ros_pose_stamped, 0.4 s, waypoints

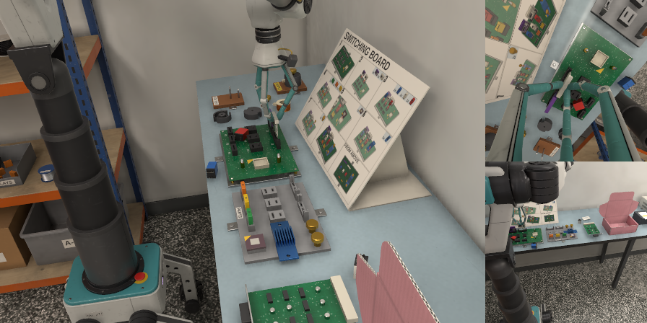R 541 -54 86, 0 0 -100, -100 -1 0, 4, tips 0 -13 198, 4 5 198, -5 5 198. Base. Camera 388 -1090 616, 5 84 -53, 99 -12 -9
pose: {position: {x: 0.5407, y: -0.0540, z: 0.0855}, orientation: {x: -0.711, y: 0.703, z: -0.001, w: 0.000}}
gripper: {position: 0.0044}
thumb: {thumb_x: 0.0000, thumb_y: -0.0129, thumb_z: 0.1985}
index: {index_x: 0.0044, index_y: 0.0047, index_z: 0.1977}
middle: {middle_x: -0.0045, middle_y: 0.0047, middle_z: 0.1977}
base: {forward: 0.0000, left: 0.0000, turn_left: 0.000}

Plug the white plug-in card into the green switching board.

pose: {position: {x: 0.5406, y: -0.0533, z: 0.0813}, orientation: {x: -0.712, y: 0.702, z: -0.007, w: -0.003}}
gripper: {position: 0.0069}
thumb: {thumb_x: 0.0000, thumb_y: 0.0035, thumb_z: 0.1930}
index: {index_x: -0.0108, index_y: -0.0071, index_z: 0.1897}
middle: {middle_x: 0.0115, middle_y: -0.0071, middle_z: 0.1897}
base: {forward: 0.0000, left: -0.0001, turn_left: 0.000}
